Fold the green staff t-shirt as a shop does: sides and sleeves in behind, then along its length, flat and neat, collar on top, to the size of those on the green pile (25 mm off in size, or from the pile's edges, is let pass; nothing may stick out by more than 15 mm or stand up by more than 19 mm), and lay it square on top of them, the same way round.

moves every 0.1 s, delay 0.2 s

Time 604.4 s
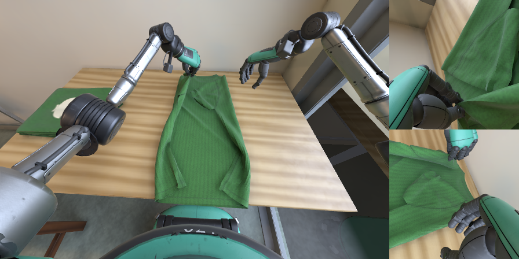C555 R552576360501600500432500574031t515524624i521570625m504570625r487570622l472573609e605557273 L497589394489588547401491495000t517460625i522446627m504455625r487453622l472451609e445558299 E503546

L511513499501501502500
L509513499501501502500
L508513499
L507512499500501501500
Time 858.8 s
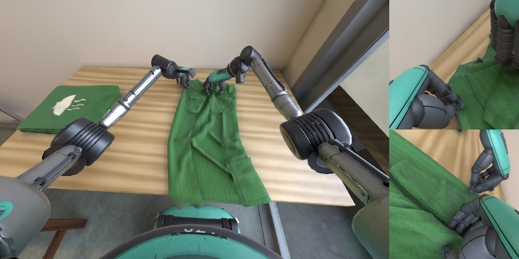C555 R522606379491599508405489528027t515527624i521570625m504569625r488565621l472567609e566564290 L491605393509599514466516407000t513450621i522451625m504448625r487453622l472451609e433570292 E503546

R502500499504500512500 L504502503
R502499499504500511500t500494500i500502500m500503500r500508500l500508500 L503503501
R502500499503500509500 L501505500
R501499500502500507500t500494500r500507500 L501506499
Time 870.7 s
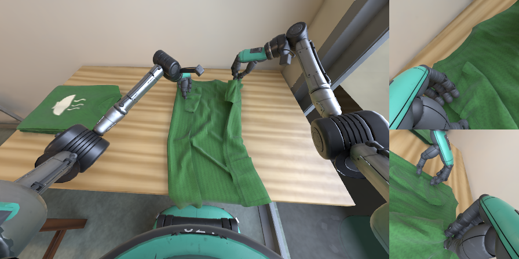C555 R545584380479597514408476531000t515538625i522551626m504549626r488547622l472549610e580560288 L491602374505600499475500403036t515479624i521428625m504429626r488427622l472426609e428573288 E503546

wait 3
L500501499500499501500
L501504499500498501500
L501506498500497501500
L501507498500496501500
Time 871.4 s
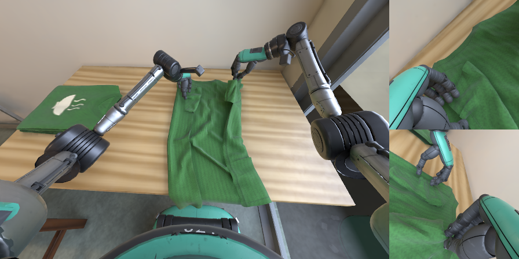C555 R545584380479597514408476531000t515538625i522551626m504549626r488547622l472549610e580560288 L492602374505600499476500403036t515479624i521428625m504429626r488427622l472426609e429574288 E503546

L501506498501496501500
L500505499501497501500
hold
L500500500500499500500
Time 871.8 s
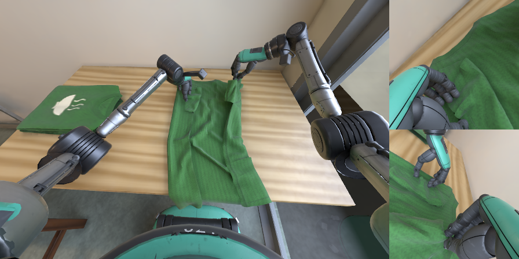C555 R545584380479597514408476531000t515538625i522551626m504549626r488547622l472549610e580560288 L492605373503600500481500402036t515479624i521428625m504429626r488427622l472426609e429575287 E503546

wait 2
Lt500497500i500502500m500504499r500503500l500503500
Lt500495500i500504500m500506499r500505500l500505500
Lr500505500
Lt500496500i500504500m500504500r500505500l500505500
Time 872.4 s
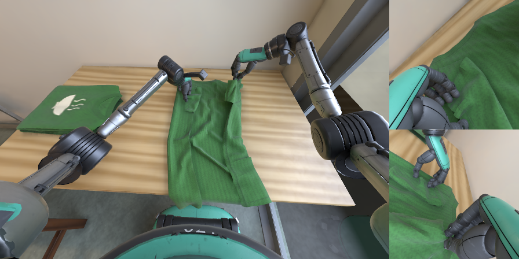C555 R545584380479597514408476531000t515538625i522551626m504549626r488547622l472549610e580560288 L492605373503600500482500402033t515478624i521429625m504430625r488429622l472427609e429575287 E503546

Lt500497500i500504500m500504500r500505500l500505500
Lt500497500i500504500m500504500r500505500l500505500
Lt500496500i500504500m500504500r500505500l500505500
Li500504500m500504500r500505500l500505500
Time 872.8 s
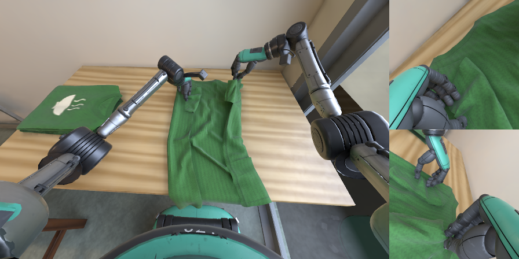C555 R545584380479597514408476531000t515538625i522551626m504549626r488547622l472549610e580560288 L492605373503600500482500402022t515473624i521434625m504436625r488435622l472433609e429575287 E503546

Lt499496500i500504500m500504500r500505500l500505500
Lt499496500i500504500m500504500r500505500l500506500
Lt500496500i500504500m500504500r500505500l500506500
Lt500496500i500504500m500504500r500505500l500506500
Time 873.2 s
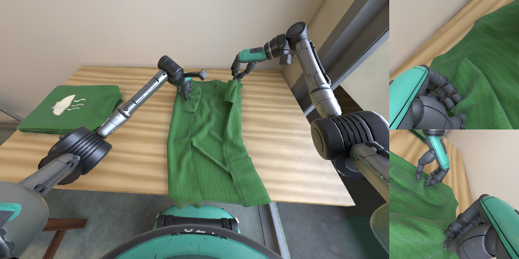C555 R545584380479597514408476531000t515538625i522551626m504549626r488547622l472549610e580560288 L492605373503600500482500402013t515469624i521439625m504441625r488442622l472440609e429575287 E503546

Lt500496500i500504500m500504500r500505500l500506500
Lt500496500i500505500m500504500r500505500l500506500
Lt500495500i500505500m500505500r500505500l501505500
Lt500495500i500505500m500505500r500505500
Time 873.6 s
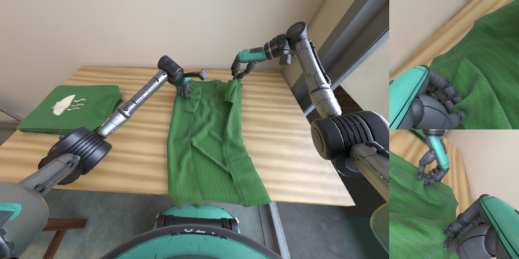C555 R545584380479597514408476531000t515538625i522551626m504549626r488547622l472549610e580560288 L492605373503600500482500402004t515464624i521444625m504446625r488448622l472447610e429575287 E503546

Lt500494500i500506500m500505500
Lt500492499i500506498m500506499
Lt501488497i500507498m500505498
Lt503470488i499515494m501510495
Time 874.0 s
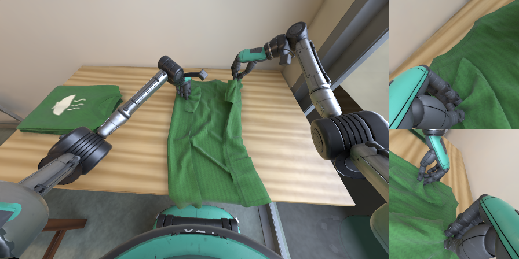C555 R545584380479597514408476531000t515538625i522551626m504549626r488547622l472549610e580560288 L492605373503600500482500402001t515463626i521447626m504449627r488453622l473451610e429575287 E503546

Lt506456476i498522489m501513492
Lt506452472i496524487m501515491
Li494523488
Li496525487
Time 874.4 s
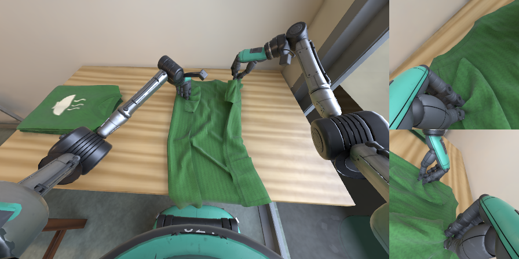C555 R545584380479597514408476531000t515538625i522551626m504549626r488547622l472549610e580560288 L492605373503600500482500402000t515461625i523450626m506449627r488453622l473451610e429575287 E503546

Lt507455473m500516491
hold
hold
hold
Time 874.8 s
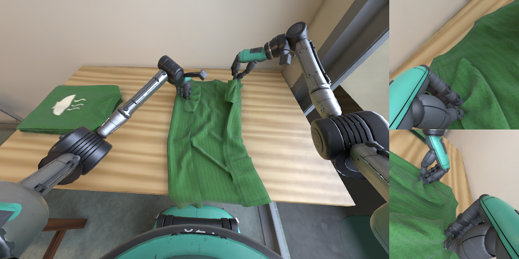C555 R545584380479597514408476531000t515538625i522551626m504549626r488547622l472549610e580560288 L492605373503600500482500402000t514460625i522449626m504449627r488453622l473451610e429575287 E503546

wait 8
L501496499
L502492499e499495503
L503488499500500499500
L504486500
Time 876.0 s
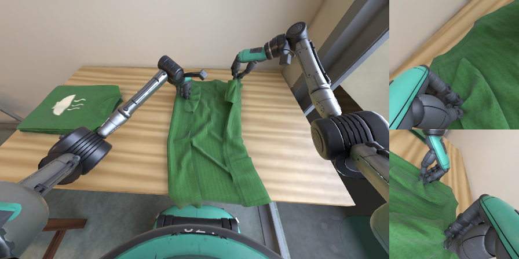C555 R545584380479597514408476531000t515538625i522551626m504549626r488547622l472549610e580560288 L492604373503600500482500402000t513460625i522449626m503449627r488453622l473451610e429574288 E503546

L505486499499500498500
L507485499499500498500
L508487499499500497500
L510488499
